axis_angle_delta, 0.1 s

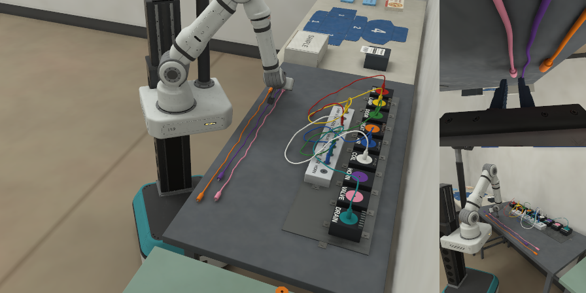R 27 481 35, -64 50 -58, -61 -79 1, 18. Base. Camera 1651 -252 994, -78 21 -59, 26 96 0

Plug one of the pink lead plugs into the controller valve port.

position: -0.5 0.5 -1.1; rotation: 0.57 0.73 0.37 0.1
base: 0.0 0.0 0.0
